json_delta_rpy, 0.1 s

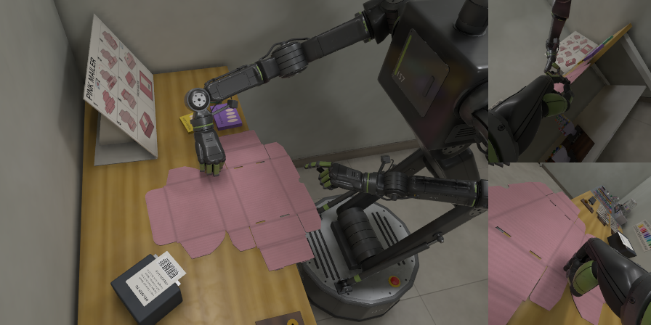R 574 -81 782, 2 8 -100, -17 98 8, 0, tips 21 44 80, 17 47 124, 6 43 75, -10 40 67, -22 38 60. L 263 -10 741, 53 -30 -79, -67 42 -61, 0, tips 32 -78 95, 29 -110 121, 5 -40 64, -10 -38 58, -22 -37 55. Base. Camera 688 620 1680, -17 -62 -77, -97 23 4

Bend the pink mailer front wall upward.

{"left": {"position": {"x": 8.1, "y": -0.9, "z": -16.3}, "rotation": {"roll": -0.6, "pitch": -1.8, "yaw": 0.2}}}
